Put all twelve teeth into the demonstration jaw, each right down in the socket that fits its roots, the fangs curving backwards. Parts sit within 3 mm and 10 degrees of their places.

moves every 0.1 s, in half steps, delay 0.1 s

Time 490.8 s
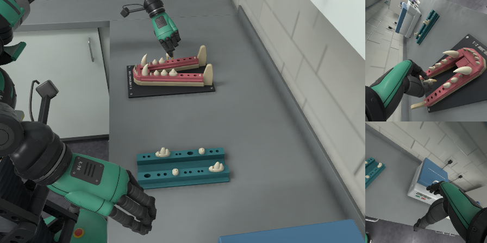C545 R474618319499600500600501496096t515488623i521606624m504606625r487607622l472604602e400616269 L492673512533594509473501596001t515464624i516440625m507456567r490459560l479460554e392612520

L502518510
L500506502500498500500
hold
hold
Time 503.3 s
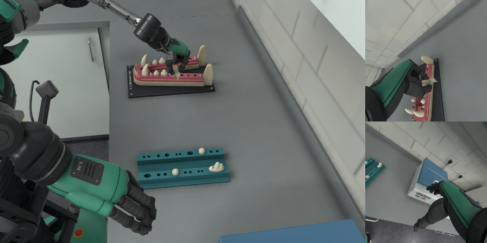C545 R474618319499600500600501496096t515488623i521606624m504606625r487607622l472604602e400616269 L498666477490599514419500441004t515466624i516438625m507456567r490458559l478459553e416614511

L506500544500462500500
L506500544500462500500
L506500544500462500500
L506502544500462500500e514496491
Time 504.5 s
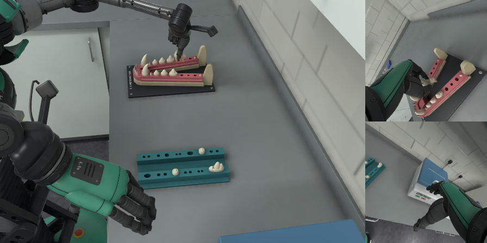C545 R474618319499600500600501496096t515488623i521606624m504606625r487607622l472604602e400616269 L501667503483598503485500401004t515466624i516438625m507456567r490458559l478459553e424615505

L506508544500462500500
L506510544500462500500
L506514546500464500500
L504520550500468500500
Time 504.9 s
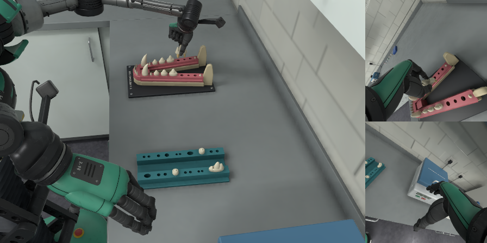C545 R474618319499600500600501496096t515488623i521606624m504606625r487607622l472604602e400616269 L503670513483598497516499401004t515466624i516438625m507456567r490458559l478459553e430616500

L504526544502476500500
L503528530502486500500
L501522516
hold
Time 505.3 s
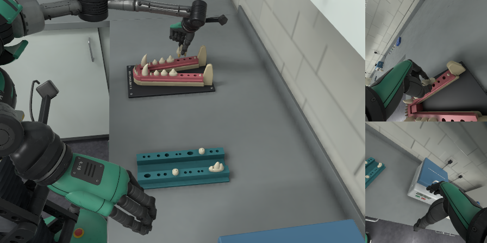C545 R474618319499600500600501496096t515488623i521606624m504606625r487607622l472604602e400616269 L503675520483598495528500404004t515466624i516438625m507456567r490458559l478459553e433618496

L500502500500500498500
hold
hold
hold
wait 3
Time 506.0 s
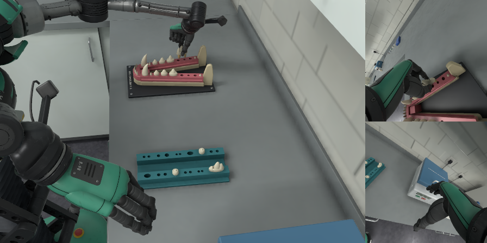C545 R474618319499600500600501496096t515488623i521606624m504606625r487607622l472604602e400616269 L503675520483598495528500404004t515466624i516438625m507456567r490458559l478459553e433619496

L498504498
L496510496502500502500
L496512498
L498510498
L500512500
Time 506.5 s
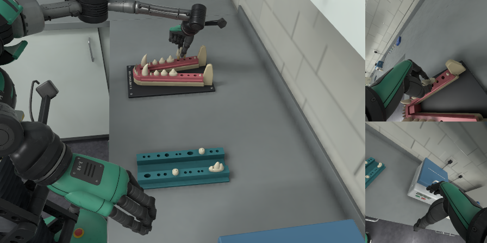C545 R474618319499600500600501496096t515488623i521606624m504606625r487607622l472604602e400616269 L503677520482598496528501404004t515466624i516438625m507456567r490458559l478459553e433619496

L500514500
L500516500
L500516500
L500514500
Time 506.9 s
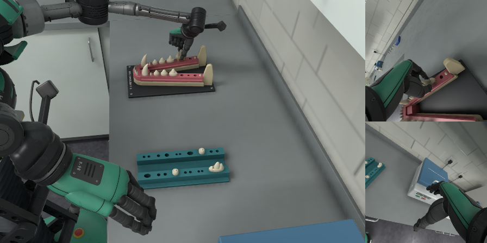C545 R474618319499600500600501496096t515488623i521606624m504606625r487607622l472604602e400616269 L503680520482598496528501404004t515466624i516438625m507456567r490458559l478459553e433621496

L500510500
L500506500e500494500
hold
hold
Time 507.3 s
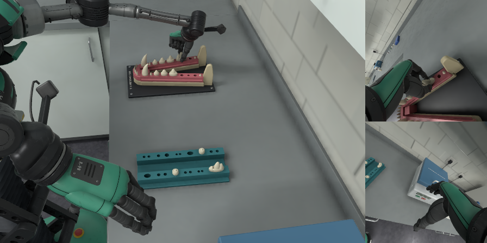C545 R474618319499600500600501496096t515488623i521606624m504606625r487607622l472604602e400616269 L503682520482598496528501404004t515466624i516439625m507456567r490458559l478459553e433621495

hold
Lt501496499i501504499
Lt500499500i500501500
Lt500501500i500499500
Lt500501500i500499500
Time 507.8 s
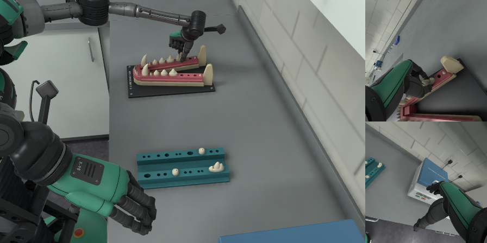C545 R474618319499600500600501496096t515488623i521606624m504606625r487607622l472604602e400616269 L503682520483598496528501404005t515467624i516438626m507456567r490458559l478459553e434621495

Lt500502500i500498500
L500498500t500502500i499497500
L500488500t500504500i499496500
L500474498t500504500m500500502r500500502l500500502
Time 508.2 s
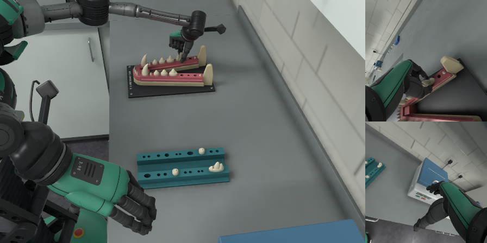C545 R474618319499600500600501496096t515488623i521606624m504606625r487607622l472604602e400616269 L503682520482598496528501404009t515470625i515435626m507456567r490458559l478459553e434621495

L501454488500504500500r500501505l501501504
L505442472500508500500
L508448454500520500500m499500502r500502503l501501503
L511464444500532500500r500500502l500500502
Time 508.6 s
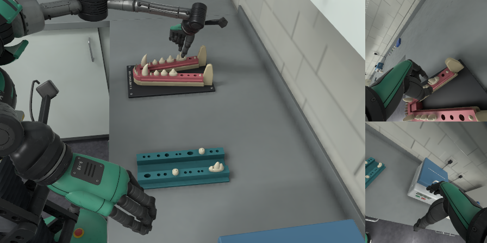C545 R474618319499600500600501496096t515488623i521606624m504606625r487607622l472604602e400616269 L503673516482598497524501403013t515473625i515433626m507456569r490459563l479461557e433618497

L511478444500538500500m500500502r500500502l500500502
L511484448500538500500m500500502
L508488450500538500500m500500502
L508492450500538500500m500500502
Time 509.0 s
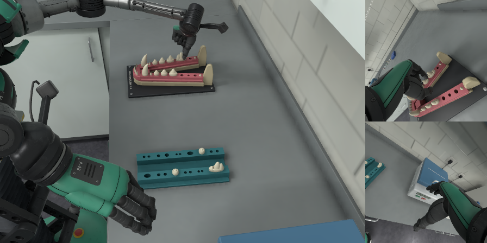C545 R474618319499600500600501496096t515488623i521606624m504606625r487607622l472604602e400616269 L506668505482598502497501400013t515473625i515433626m506456571r490460566l478461559e431616499

L510492450500538500500m500500502
L510492450500538500500m500500502e494490506
L510494450498538500500m500500502
L508494452498538500500
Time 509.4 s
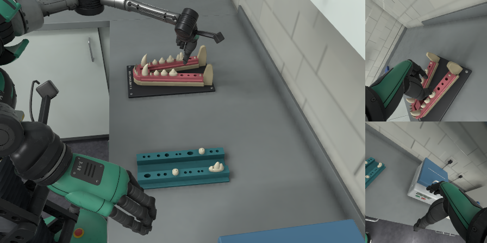C545 R474618319499600500600501496096t515488623i521606624m504606625r487607622l472604602e400616269 L508667495483598507470501405013t515473625i515433626m506457573r490460566l478461559e429615500

L508496452500540500500
L508496450500540500500
L510496450500538500500
L508498450500538500500
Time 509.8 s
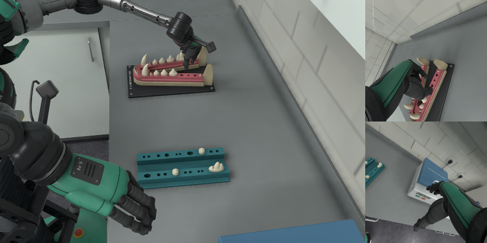C545 R474618319499600500600501496096t515488623i521606624m504606625r487607622l472604602e400616269 L510666485486598511445501417013t515473625i515433626m506457574r490460566l478461559e428614501

L508498450500538500500
L508498452500538500500
L508498452498538500500
L508498452498538500500e498496502
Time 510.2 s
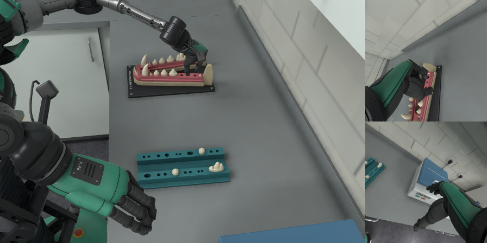C545 R474618319499600500600501496096t515488623i521606624m504606625r487607622l472604602e400616269 L512666475489598515424501435013t515473625i515433626m506457574r490460566l478461559e428614501

L508498452500538500500e500494500
L508498452500538500500e500496500
L508498450500538500500e502500498
L508498450500538500500e502500498
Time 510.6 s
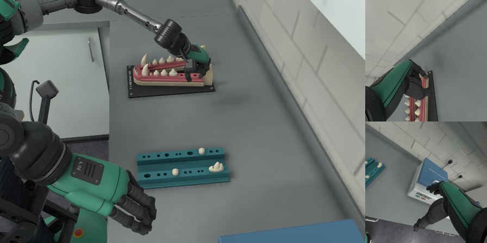C545 R474618319499600500600501496096t515488623i521606624m504606625r487607622l472604602e400616269 L514666465493598517410500457013t515473625i515433626m506457574r490460566l478461559e428614501

L508498450498538500500e502498498
L508500452498538500500
L508500452500538500500
L508500452500540500500
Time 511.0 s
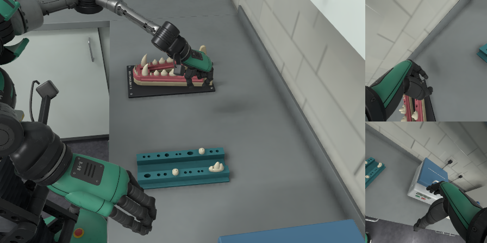C545 R474618319499600500600501496096t515488623i521606624m504606625r487607622l472604602e400616269 L516665455497598518401500483013t515473625i515433626m506457574r490460566l478461559e429614501

L508500452498540500500
L508500452498538500500
L508500452500538498500
L508500452500538498500
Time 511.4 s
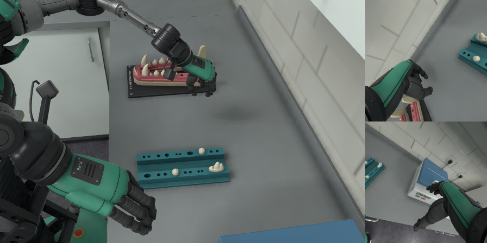C545 R474618319499600500600501496096t515488623i521606624m504606625r487607622l472604602e400616269 L518666445502598518401500511013t515473625i515433626m506457574r490460566l478461559e431614499

L508500452500538500500
L508502452500538500500e513496487
L508502452500538500500
L508502452498538500500
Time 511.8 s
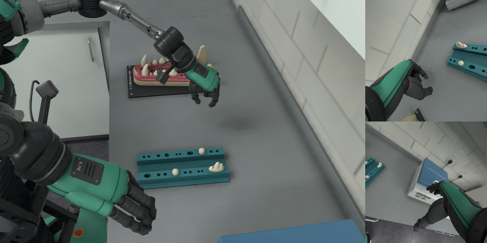C545 R474618319499600500600501496096t515488623i521606624m504606625r487607622l472604602e400616269 L520666435507598517407500538013t515473625i515433626m506457574r490460566l478461559e433615497

L508500452498538500500
L508502452500538500500
L508504452500540500500
L508504454500540500500
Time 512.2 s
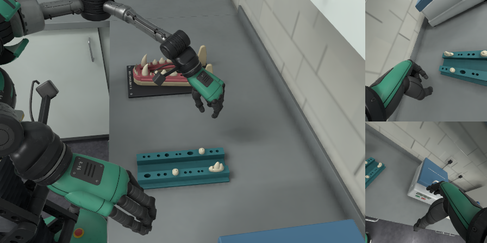C545 R474618319499600500600501496096t515488623i521606624m504606625r487607622l472604602e400616269 L522666425511598514421500561013t515473625i515433626m506457574r490460566l478461559e436615493

L508504454500538500500
L508504452500538500500
L508506452498538500500
L508508452498538500500
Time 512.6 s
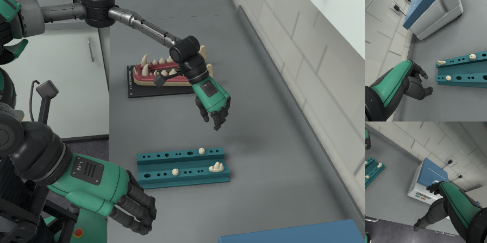C545 R474618319499600500600501496096t515488623i521606624m504606625r487607622l472604602e400616269 L524667415514598511441500581013t515473625i515433626m506457574r490460566l478461559e440617486

L508508452500538500500
L510510454502540500500
L510512454500540500500
L508516452500538500500e521508441
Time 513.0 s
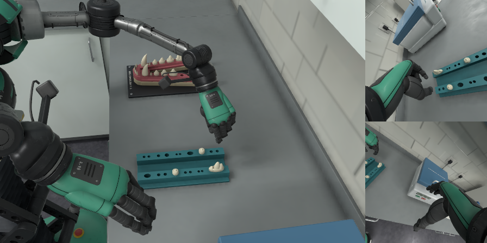C545 R474618319499600500600501496096t515488623i521606624m504606625r487607622l472604602e400616269 L526670406516599506465500594013t515473625i515433626m506457574r490460566l478461559e445620477

L509524448500534498500
L511532448500528498500
L508534460500516500500
L503530478500506500500
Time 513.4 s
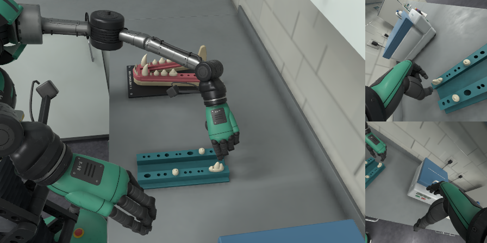C545 R474618319499600500600501496096t515488623i521606624m504606625r487607622l472604602e400616269 L528675395517598502487500599013t515473625i515433626m506457574r490460566l478461559e449623464

L500518494
L500506500
hold
hold
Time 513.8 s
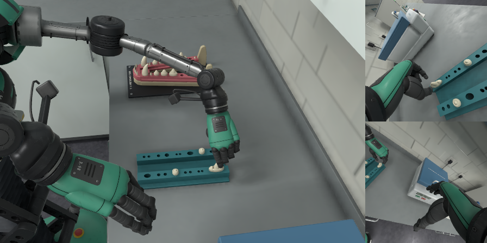C545 R474618319499600500600501496096t515488623i521606624m504606625r487607622l472604602e400616269 L528678393517598502488500599013t515473625i515433626m506457574r490460566l478461559e449625460

hold
hold
hold
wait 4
L500508500500502500500
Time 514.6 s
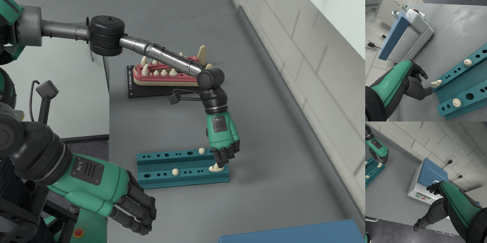C545 R474618319499600500600501496096t515488623i521606624m504606625r487607622l472604602e400616269 L528678393517598502488500599013t515473625i515433626m506457574r490460566l478461559e449625460

L500516502
L498526502
L500532502
L500534500
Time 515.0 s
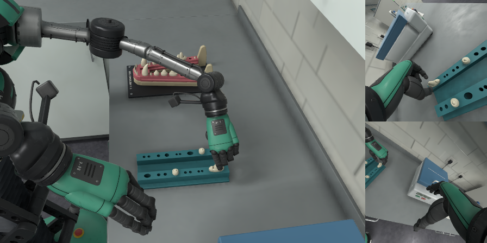C545 R474618319499600500600501496096t515488623i521606624m504606625r487607622l472604602e400616269 L528682394517599502489500599013t515473625i515433626m506457574r490460566l478461559e449626459

L500530498
L498522500
L500514500
hold
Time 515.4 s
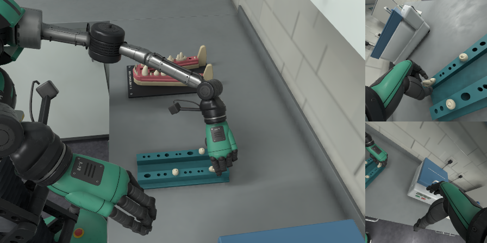C545 R474618319499600500600501496096t515488623i521606624m504606625r487607622l472604602e400616269 L528688393517598502489500599013t515473625i515433626m506457574r490460566l478461559e449629457

L500502500
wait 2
Lt500494500i500506500
hold
Li501507500
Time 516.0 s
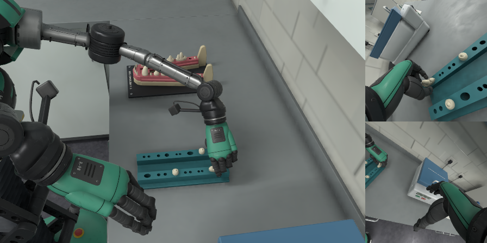C545 R474618319499600500600501496096t515488623i521606624m504606625r487607622l472604602e400616269 L528688393517598502489500599009t515470625i515435626m506457574r490460566l478461559e449629457

Lt500495500i501507500
Lt500499499i500503499
Lt501494498i501506498m500500499r500500499l501500499
L500494502t501493498m500500497r500500497l501500497
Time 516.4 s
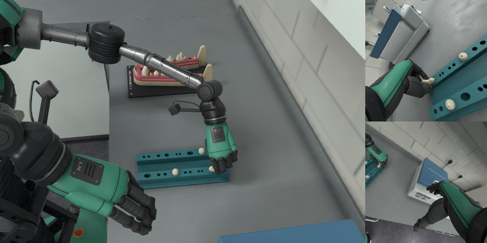C545 R474618319499600500600501496096t515488623i521606624m504606625r487607622l472604602e400616269 L528688393517598502489500599005t515468625i515439626m506456574r490460566l478461559e449629457

L500482500i501506498
L498462504m500500497r500500497l500500497
L496442510500498500500m500500497r500500497l500500498e503470528
L495436524500490500500m500500497l500499498
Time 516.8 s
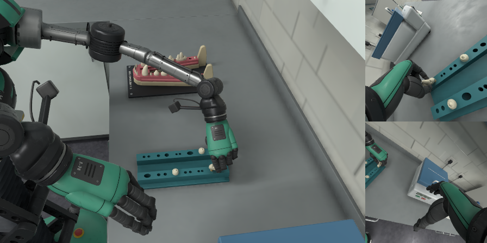C545 R474618319499600500600501496096t515488623i521606624m504606625r487607622l472604602e400616269 L528685394517598502489500599004t515467624i516440626m507456571r490460563l479461556e449628458

L492448540500476500500
L490468550500466500500m500500497r500499498l500499499
L490478550500462500500
L490486544500462500500
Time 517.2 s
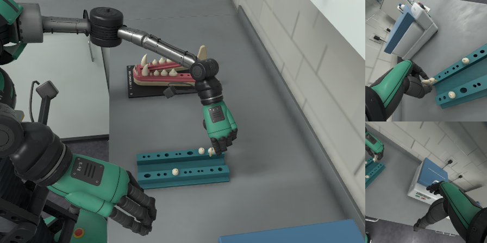C545 R474618319499600500600501496096t515488623i521606624m504606625r487607622l472604602e400616269 L527675401517598505474500597004t515467624i516440626m507456568r490459560l478460554e447622471

L490490540500462502500
L492490540500462500500
L492490542500462500500e482478541
L492492542500462500500
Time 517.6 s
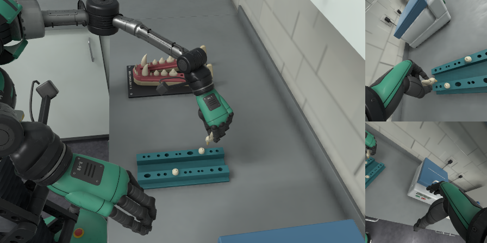C545 R474618319499600500600501496096t515488623i521606624m504606625r487607622l472604602e400616269 L525672410515598509449500586004t515467624i516440626m507456567r490459559l478459554e443620481

L492494542500460500500
L492494542500460500500
L492496542500462500500
L492496542500462500500
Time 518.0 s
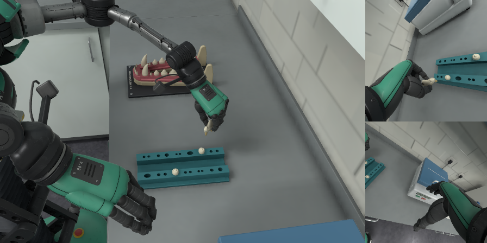C545 R474618319499600500600501496096t515488623i521606624m504606625r487607622l472604602e400616269 L523671419513598513428500569004t515467624i516440626m507456566r490459559l478459554e440616488

L492496542500462502500
L492496542500462502500
L492498542500462500500
L492498542500460500500e489492513
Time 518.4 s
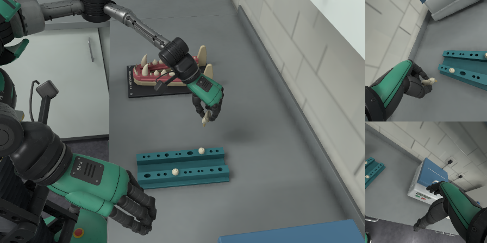C545 R474618319499600500600501496096t515488623i521606624m504606625r487607622l472604602e400616269 L521670427508598516412500547004t515467624i516440626m507456566r490459559l478459554e437616492

L490498542500460500500e491490512
L492498542500462500500
L492500542500462500500
L492500544502462500500
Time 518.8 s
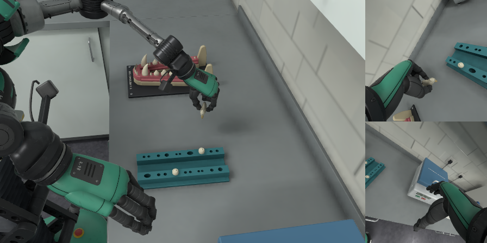C545 R474618319499600500600501496096t515488623i521606624m504606625r487607622l472604602e400616269 L519670436504598517402500521004t515467624i516440626m507456566r490459559l478459554e435614495

L492498542502462500500
L492500542500462502500
L492498542500462502500
L492500544500462500500
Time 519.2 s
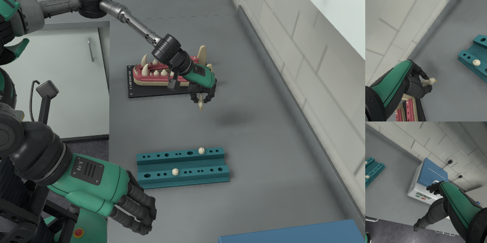C545 R474618319499600500600501496096t515488623i521606624m504606625r487607622l472604602e400616269 L518670445499598518400500494004t515467624i516440626m507456566r490459559l478459554e433615496

L492500542502462500500
L490500544502460500500
L492500542500462500500e500496500
L492500544500462500500e500496500
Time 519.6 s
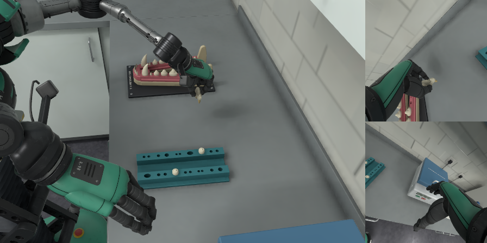C545 R474618319499600500600501496096t515488623i521606624m504606625r487607622l472604602e400616269 L516670454494598517406500467004t515467624i516440626m507456566r490459559l478459554e433615497

L492500544500462500500e502496498
L492500544500462500500
L492500542500462500500
L492500542500462502500
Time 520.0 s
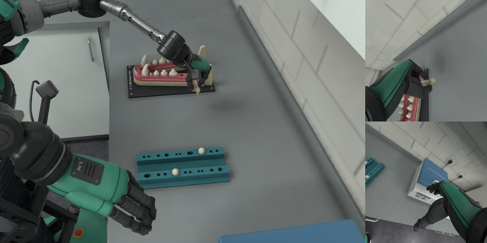C545 R474618319499600500600501496096t515488623i521606624m504606625r487607622l472604602e400616269 L514670462490598514418500443004t515467624i516440626m507456566r490459559l478459554e433614497

L490502542502462502500
L490502544502462500500
L490502544500462500500
L492502544500462500500
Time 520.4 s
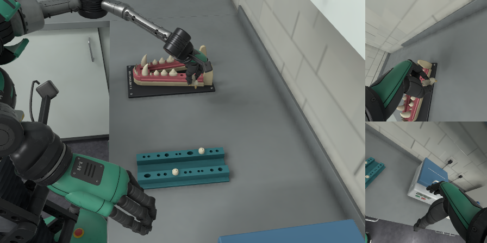C545 R474618319499600500600501496096t515488623i521606624m504606625r487607622l472604602e400616269 L512671471486598512437500423004t515467624i516440626m507456566r490459559l478459554e433615496

L492502544500462500500
L492502542500462502500e506496494
L490504542500462502500
L492504544502462500500
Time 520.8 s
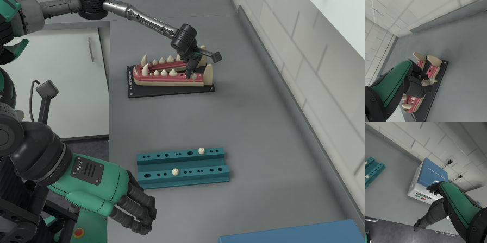C545 R474618319499600500600501496096t515488623i521606624m504606625r487607622l472604602e400616269 L510671480483598507460499408004t515467624i516440626m507456566r490459559l478459554e433616496

L490504544500462500500
L490506544500464500500
L490510544500466500500
L492514540502474500500
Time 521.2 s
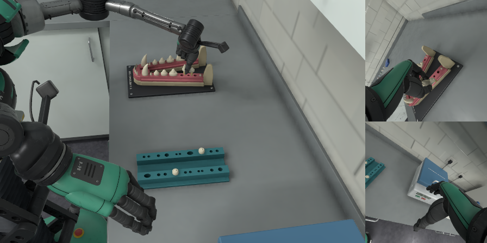C545 R474618319499600500600501496096t515488623i521606624m504606625r487607622l472604602e400616269 L508672489482598502486500401004t515467624i516440626m507456566r490459559l478459554e434616495

L494518532502484500500
L495516522
L498508510500498500500
hold
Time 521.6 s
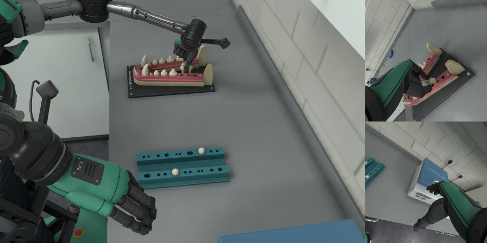C545 R474618319499600500600501496096t515488623i521606624m504606625r487607622l472604602e400616269 L507676495482598501499500400004t515467624i516440626m507456566r490459559l478459554e434618495

hold
hold
L500498500
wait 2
L498504500498500500500
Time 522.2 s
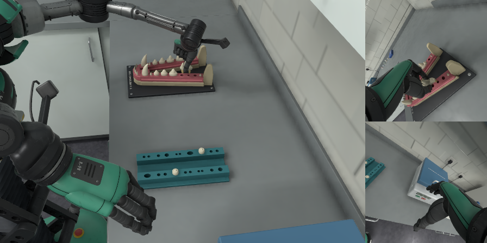C545 R474618319499600500600501496096t515488623i521606624m504606625r487607622l472604602e400616269 L506676496482598500499500400004t515467624i516440626m507456566r490459559l478459554e434618495

L496508500
L496510500
L498510500
L500512500
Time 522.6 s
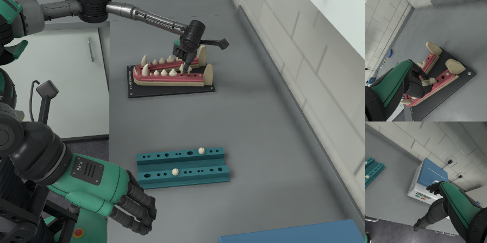C545 R474618319499600500600501496096t515488623i521606624m504606625r487607622l472604602e400616269 L506677496482598500499499400004t515467624i516440626m507456566r490459559l478459554e433619496

L500516500
L500518500
L500516500
L500514500
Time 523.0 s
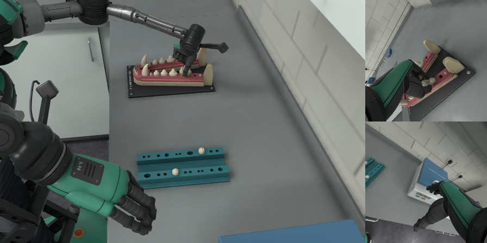C545 R474618319499600500600501496096t515488623i521606624m504606625r487607622l472604602e400616269 L506681496482598500499499400004t515467624i516440626m507456566r490459559l478459554e434620495

L498510500
L498506500
hold
hold
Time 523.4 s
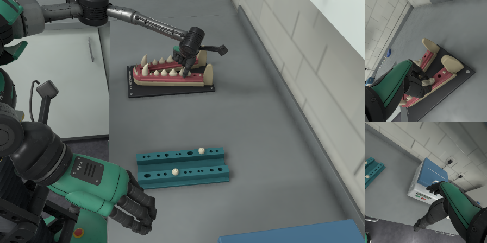C545 R474618319499600500600501496096t515488623i521606624m504606625r487607622l472604602e400616269 L506683496482598500499499400004t515467624i516440626m507456566r490459559l478459554e434621495

hold
L500498500498498500500t501497499i500503499
Lt499500500i500501500
L500500500500500500500t500501500i500499500
Lt500502500i500498500
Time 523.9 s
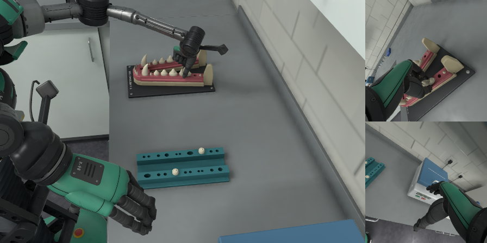C545 R474618319499600500600501496096t515488623i521606624m504606625r487607622l472604602e400616269 L506682496482598499500499400006t515468625i515439626m507456566r490459559l478459554e434621495

Lt500502500i500498500
L500496500t500503500i500497500
L500486500t500505500i499495500m500500502r500500502l500500502
L500474498t500504500r500502503l501501504
